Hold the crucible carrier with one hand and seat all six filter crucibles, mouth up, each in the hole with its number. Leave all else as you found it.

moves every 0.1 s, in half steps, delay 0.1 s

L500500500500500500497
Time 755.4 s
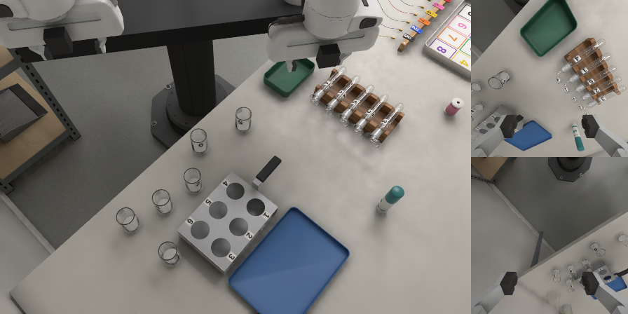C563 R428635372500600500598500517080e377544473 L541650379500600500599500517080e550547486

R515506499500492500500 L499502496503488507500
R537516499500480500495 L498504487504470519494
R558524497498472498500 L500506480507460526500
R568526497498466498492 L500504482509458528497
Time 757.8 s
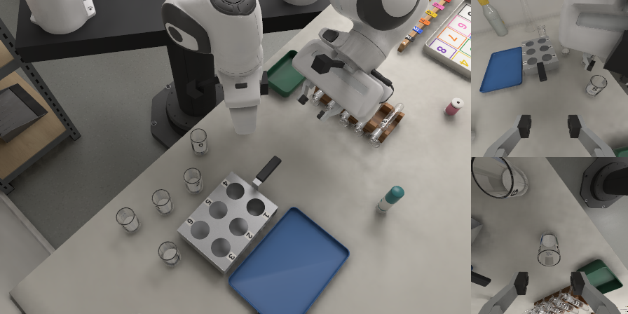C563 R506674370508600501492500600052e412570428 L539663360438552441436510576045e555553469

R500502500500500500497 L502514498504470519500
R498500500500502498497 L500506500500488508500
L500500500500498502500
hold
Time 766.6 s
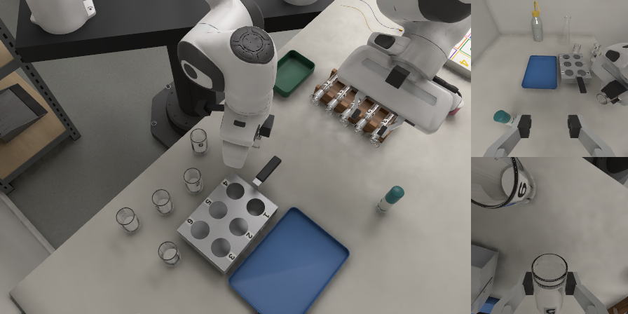C563 R507684356500600500526500597035e421583422 L561648342444547432423500564045e560555465

R486502507500464500500
R489498506500466500500
R489498506500466500500
R487500506500464500500
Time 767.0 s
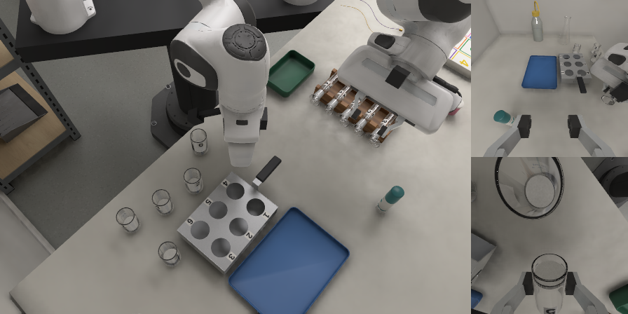C563 R504684358500600500498500600035e418581421 L561648342444547432423500564045e560555466

R485502505502464500500
R487500506502464500500
R487500506500466498500
R489502506500466498500
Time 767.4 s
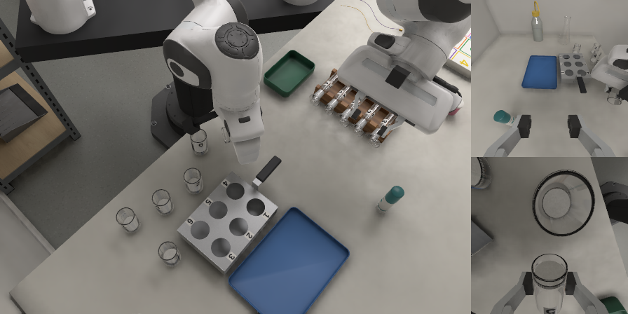C563 R501684359500600500469500595035e415579421 L561648342444547432423500564045e560555466

R489506504500464500500
R491510504502464500500
R491512504500464500500
R493514503500466500500
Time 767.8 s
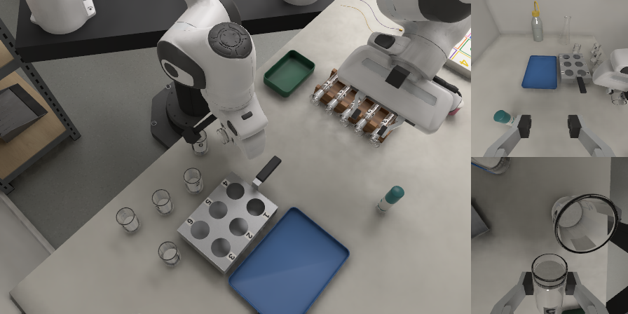C563 R499686360500600500444500583035e412578419 L561648342444547432423500564045e560555465

R498516502500470500500
R500518500500476500500
R500520500500486500500
R500520500500494500511
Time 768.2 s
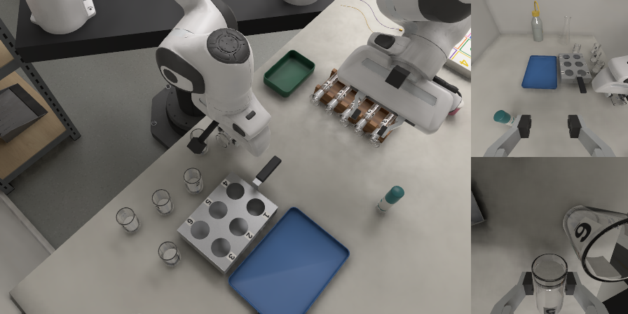C563 R498689360500600500428500569035e412580417 L561648342444547432423500564045e560555466

R500514500
hold
R500500500
hold
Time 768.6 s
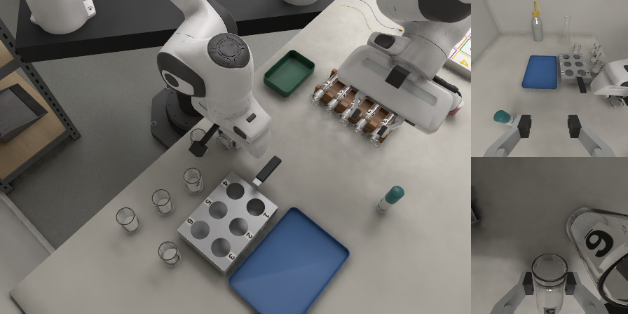C563 R498692360500600500426500568041e412582417 L561648342444547432423500564045e560555466

hold
hold
hold
hold
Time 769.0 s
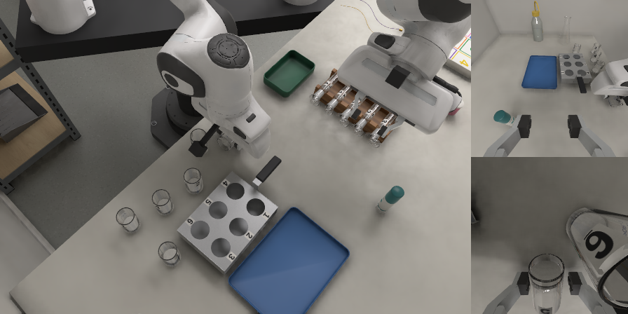C563 R498692360500600500427500568046e412582417 L561648342444547432423500564045e560555466

hold
R502502500490500510500
R504502503478502520500
R507500505475500524500
R504498501475500524500 L500500500
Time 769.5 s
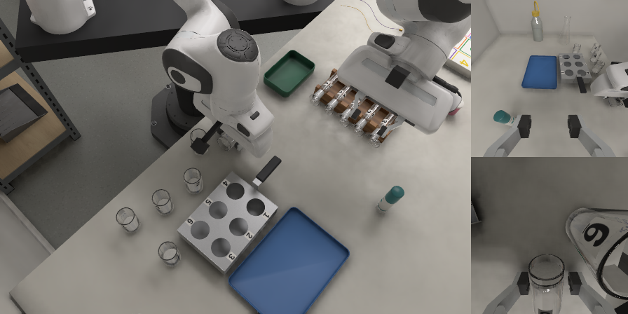C563 R499692361493599493427500568046e416581419 L561648342444547432423500564045e560555466

R504500501475500524500
R505500505473500523500
R506498503473500525500
R504498503475498526500
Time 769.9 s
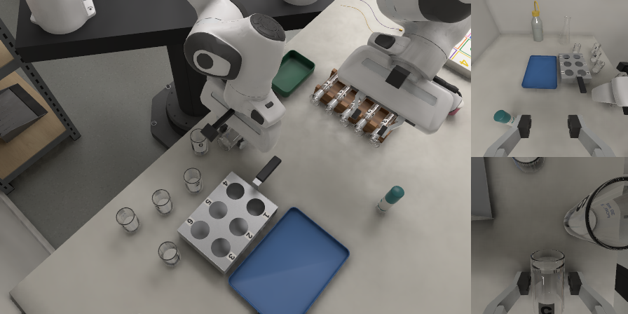C563 R499692361476594475427500569046e423582425 L561648342444547432423500564045e560555466

R505500505475498524500
R504500503473500523500
R506498503473500525500
R507498505475500526500
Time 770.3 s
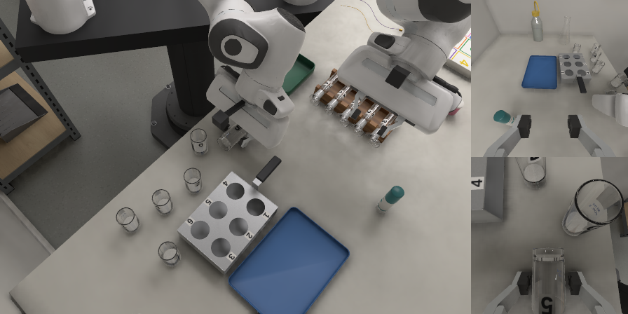C563 R500692361460582458427500569046e431586431 L561648342444547432423500564045e560555466

R507500505475500524500
R506500503475498522500
R502500502483498515500
hold
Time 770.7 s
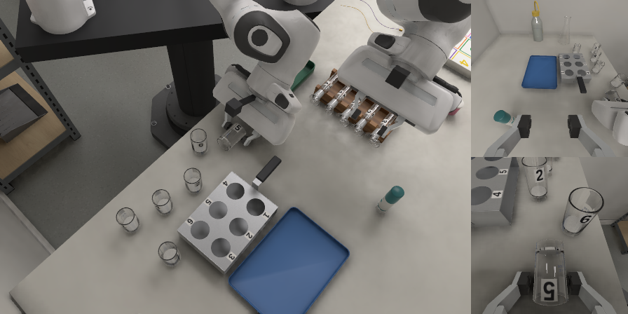C563 R501691362448565445427500569046e438592436 L561648342444547432423500564045e560555465

R500500500
R502500500500500500481
hold
hold
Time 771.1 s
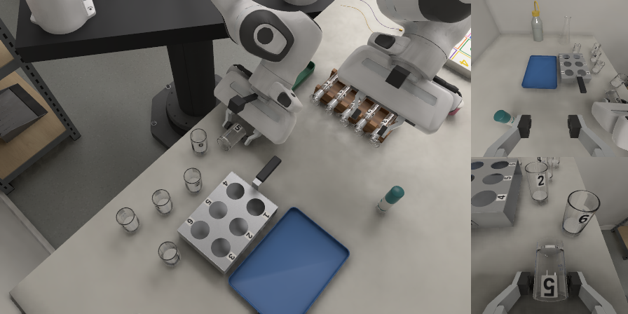C563 R502691362446562443427500568046e440594437 L561648342444547432423500564045e560555466

hold
hold
hold
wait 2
R498476500
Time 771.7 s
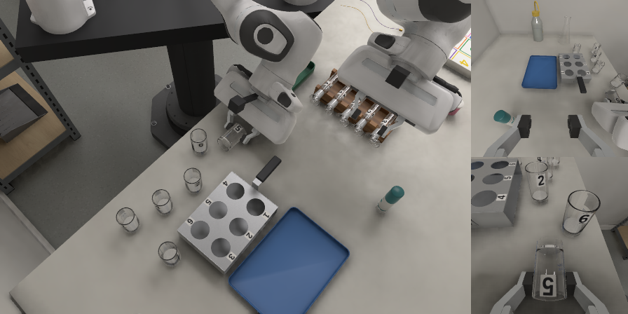C563 R502691362446562443427500569035e440594437 L561648342444547432423500564045e560555466

R500452500
R502438500
R500448502
R498468500
